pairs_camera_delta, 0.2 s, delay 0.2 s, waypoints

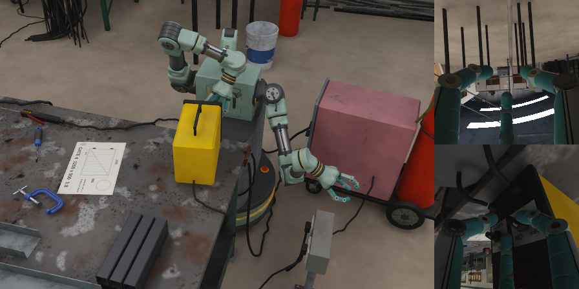R -24 -128 1866, -43 87 25, 8 32 -94, 31, tips 0 -23 147, 22 11 148, -20 11 147. L 518 182 1730, 83 53 18, 1 -34 94, 44, tips 0 30 147, 26 -15 146, -26 -15 147. Camera 2003, 1 -75 -66

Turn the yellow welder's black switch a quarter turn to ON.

R: position x=-4 y=-5 z=-4 rotation rx=-0.8 ry=+4.6 rz=-5.2 grip=-13 thumb thumb_x=+0 thumb_y=+0 thumb_z=+0 index index_x=-4 index_y=+1 index_z=-1 middle middle_x=+0 middle_y=+0 middle_z=+0 | L: position x=+1 y=+0 z=+1 rotation rx=-0.1 ry=+0.0 rz=-0.4 thumb thumb_x=+0 thumb_y=+0 thumb_z=+0 index index_x=+0 index_y=+0 index_z=+0 middle middle_x=-1 middle_y=-1 middle_z=+0
